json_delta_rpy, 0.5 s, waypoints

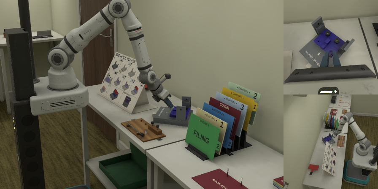R 570 -241 104, 61 2 -79, 6 -100 2, 13. Base. Camera -389 -1879 850, 41 85 -34, 90 -43 0

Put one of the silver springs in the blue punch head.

{"arm": {"position": {"x": 24.2, "y": 1.7, "z": -10.6}, "rotation": {"roll": 0.9, "pitch": -0.4, "yaw": -2.0}, "grip": 0.09}, "base": {"forward": 0.2, "left": 0.0, "turn_left": 0.0}}
